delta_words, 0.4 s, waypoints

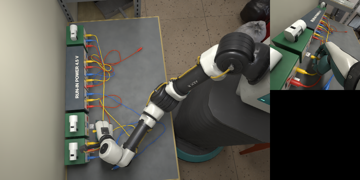R -185 1040 101, -36 93 -3, -6 1 100, 0, tips 18 37 106, 19 57 107, 6 45 62, -10 43 56, -22 42 50. Base. Camera 1094, 0 96 29, 100 0 0

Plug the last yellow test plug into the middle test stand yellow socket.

R left 8 down 18 tipaway 0 open 1t503523483i505478483m500500500r500500500l501500500 B500500500
